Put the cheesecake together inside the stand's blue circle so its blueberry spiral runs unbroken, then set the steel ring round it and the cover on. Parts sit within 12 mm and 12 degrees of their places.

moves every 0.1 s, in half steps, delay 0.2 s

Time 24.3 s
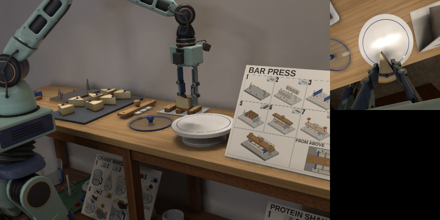C517 R514596584499600500576501435040e433496583

hold
hold
hold
R501510506
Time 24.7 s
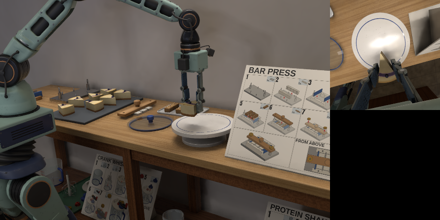C517 R515599583500600500577500436040e433497583

R504522509500498500500
R504536509
R503542505
R503544503
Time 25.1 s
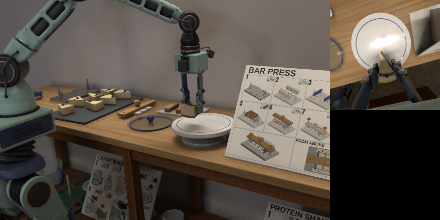C517 R516602584500600500577500437040e435499583

R503536503
R503526503
R501516504500500500521
R502506502
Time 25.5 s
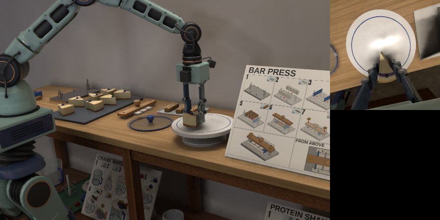C517 R516610585500600500577500437040e437502584

hold
hold
hold
hold
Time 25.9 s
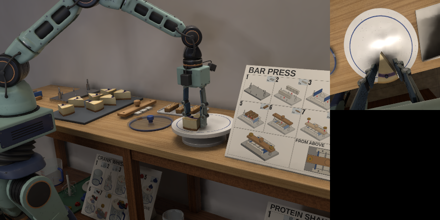C517 R517612585500600500577500437061e438503584

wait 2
R500484500
R500464500
R498436500
R493420506500498500500
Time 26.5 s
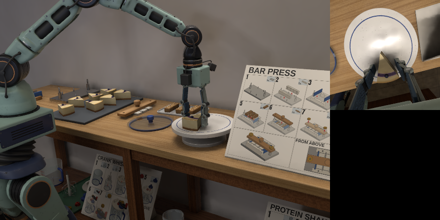C517 R517611585500600500577500437061e438502584

R470426531500490500500
R443450558500482500500
R427472578500476500500
R419486584498472502500
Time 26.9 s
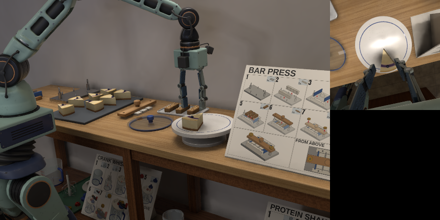C517 R512595589500600500581500441061e428492586

R415496587498470502500
R414498589500470502500
R410500592500470502500
R412500592500470502500
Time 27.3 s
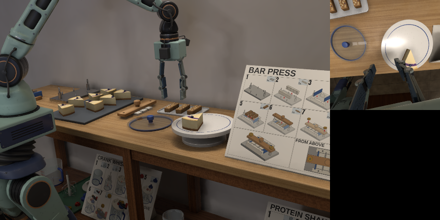C517 R495592607501600500591499459061e416482591

R414500589500470502500
R414500589500470502503
R412500590500470502500
R412500592500472502500
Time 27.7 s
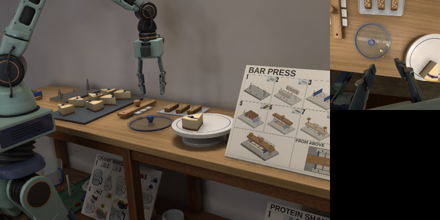C517 R475592627501600500598499480061e405477596

R412500592500472502500
R412500590500470502500
R413500587502470502500
R415498589502470500500
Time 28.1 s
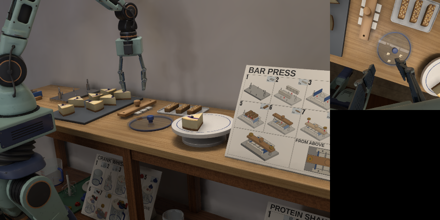C517 R456592647500600499600500502064e398474600

R415500589500470500500e493502522
R412500592500472502500
R414500589500472502500
R414500589500470502500
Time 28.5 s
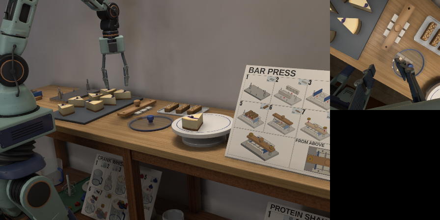C517 R437592666501600499597499525064e395475606

R415500589502470502500
R412500594502470502500
R412500592500470500500
R414502589500470500500
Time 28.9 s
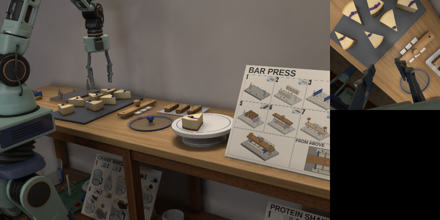C517 R420592683500600500590500543064e395477612

R414506589502472502500
R417514586502472502500
R423532579502474500500
R434550570502478500500
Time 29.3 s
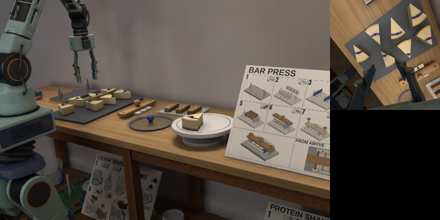C517 R401593703500600499579500562064e394482625

R453572547502484502500
R477584524502492502500
R494570508
R500542500
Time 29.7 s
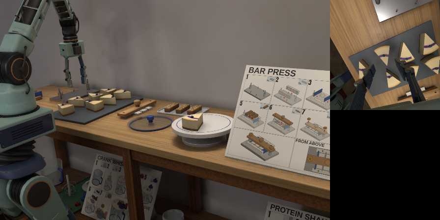C517 R386605717500600499567501574064e393494642

R502520498502500500500
R502508500
hold
hold
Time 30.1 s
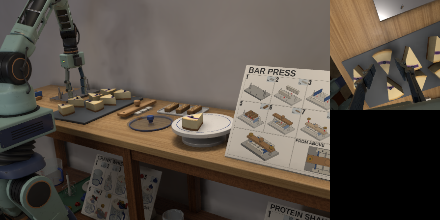C517 R385614718500600500566500575064e393496644

hold
hold
R498510500
R496524501
R496540501
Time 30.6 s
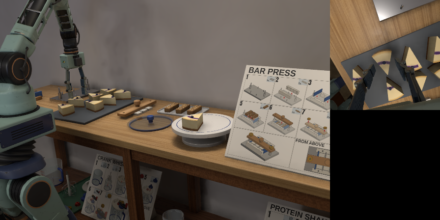C517 R385614718500600500567500575064e393496644

R498548500
R500542498
R500526500500498500483
R500512500
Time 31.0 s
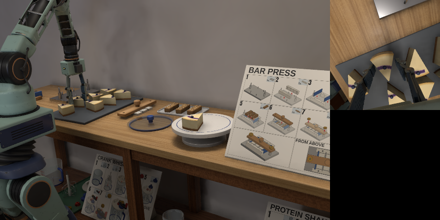C517 R385623718500600500567500575064e394500647

hold
R500500500
R500500500502502500495
hold
